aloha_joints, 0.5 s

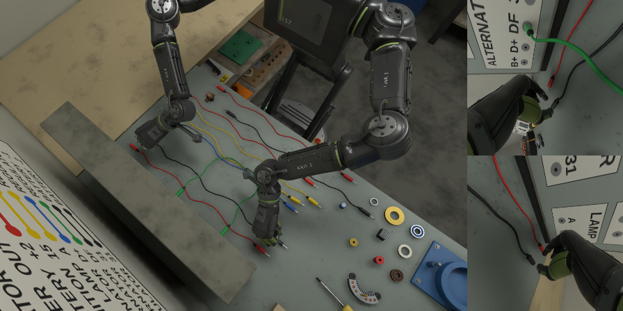R joints 87 22 -113 76 39 -78 57, 624 -230 43, 1 -64 -77, 100 2 0, 10, tips 15 29 124, 15 64 125, 6 43 74, -10 40 66, -21 39 60. L joints 93 31 -124 81 42 -71 61, 611 312 35, -2 64 -77, -100 -2 0, 9, tips 15 -30 125, 15 -64 125, 7 -44 74, -10 -41 66, -21 -39 60. Torso joints 456. Base. Camera 732 302 922, -26 -27 -93, -64 77 -5
[1.624, 0.537, -2.165, 1.419, 0.726, -1.233, 1.068, 0.10, 0.015, -0.030, 0.125, 0.015, -0.064, 0.125, 0.007, -0.044, 0.074, -0.010, -0.041, 0.066, -0.021, -0.039, 0.060, 1.526, 0.390, -1.978, 1.335, 0.687, -1.360, 1.004, 0.10, 0.015, 0.029, 0.124, 0.015, 0.064, 0.125, 0.006, 0.043, 0.074, -0.010, 0.040, 0.066, -0.021, 0.039, 0.060, 0.456, 0.000, 0.000, 0.000]

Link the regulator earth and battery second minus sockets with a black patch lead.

[1.566, 0.538, -2.174, 1.376, 0.670, -1.185, 1.099, 0.10, 0.015, -0.029, 0.125, 0.015, -0.064, 0.125, 0.006, -0.044, 0.074, -0.010, -0.041, 0.066, -0.021, -0.039, 0.060, 1.474, 0.373, -2.016, 1.308, 0.639, -1.321, 1.063, 0.10, 0.015, 0.029, 0.124, 0.015, 0.065, 0.125, 0.006, 0.043, 0.074, -0.010, 0.040, 0.066, -0.021, 0.039, 0.060, 0.456, 0.000, 0.000, 0.000]
